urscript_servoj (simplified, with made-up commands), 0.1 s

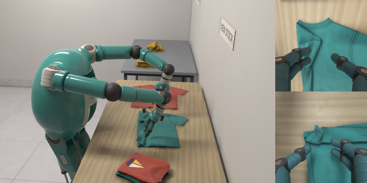R joints 89 22 -88 47 -73 95 122, 490 -89 68, -38 -10 -92, -17 99 -4, 40, tips 0 -29 146, 12 28 147, -12 28 147. L joints 83 52 -78 74 -76 90 47, 491 227 110, -25 -6 -97, 95 16 -26, 40, tips 0 29 145, 12 -28 147, -12 -28 146. Torso joints 487. Base. Camera 791 -1546 945, -22 89 -39, 97 24 1
right: servoj([1.5615, 0.3865, -1.5384, 0.8163, -1.2695, 1.6634, 2.1229])
right: rq_move(174)
right: set_thumb([0.000, -0.029, 0.146])
right: set_index([0.012, 0.028, 0.147])
right: set_middle([-0.012, 0.028, 0.147])
left: servoj([1.4540, 0.9129, -1.3677, 1.2890, -1.3308, 1.5647, 0.8203])
left: rq_move(174)
left: set_thumb([0.000, 0.029, 0.145])
left: set_index([0.012, -0.028, 0.147])
left: set_middle([-0.012, -0.028, 0.146])
set_torso([0.487])
set_base([0.000, 0.000, 0.0000])

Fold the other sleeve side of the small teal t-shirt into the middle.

right: servoj([1.5908, 0.4594, -1.5282, 0.9519, -1.3024, 1.5789, 2.1903])
right: set_middle([-0.012, 0.029, 0.146])
left: rq_move(173)
left: set_index([0.012, -0.029, 0.146])
set_base([0.000, 0.000, 0.0001])
